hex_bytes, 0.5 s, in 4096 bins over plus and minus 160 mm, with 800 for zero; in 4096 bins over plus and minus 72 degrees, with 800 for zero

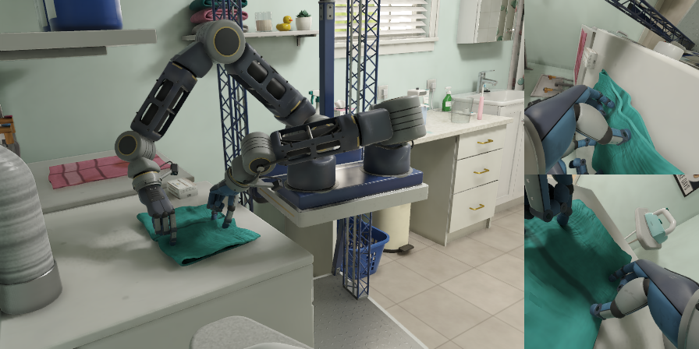R -236 410 833, 0 100 0, 56 0 -83, 33, tips 13 7 105, 13 69 105, 5 37 60, -8 34 54. L -123 411 909, -29 94 -19, 55 0 -83, 31, tips 12 -9 104, 12 -67 105, 6 -37 60, -9 -33 54. Camera 427, -1 31 95, 100 5 0

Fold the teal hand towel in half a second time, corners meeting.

800800800800800800FC780B8807EC80F7877F88008027C58008017DE7FF801806800800800FDE8087867ED80B8747EE8007FE7CB8007FF7DA
